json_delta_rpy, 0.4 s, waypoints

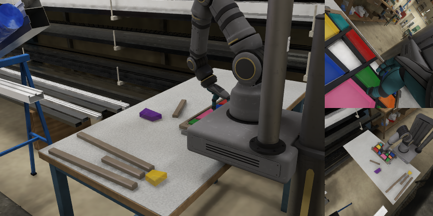R 241 -143 53, 1 3 -100, -100 -5 -1, 44, tips 13 11 105, 17 68 105, 3 67 106. Base. Camera -332 887 575, 59 -70 -39, -77 -63 -4

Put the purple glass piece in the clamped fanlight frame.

{"arm": {"position": {"x": 98.6, "y": 38.0, "z": 7.3}, "rotation": {"roll": -0.2, "pitch": 0.5, "yaw": 28.5}, "grip": 0.85, "thumb": {"thumb_x": 0.0, "thumb_y": -12.0, "thumb_z": 0.0}, "index": {"index_x": 0.0, "index_y": 11.7, "index_z": 0.1}, "middle": {"middle_x": 0.0, "middle_y": 13.0, "middle_z": 0.0}}}
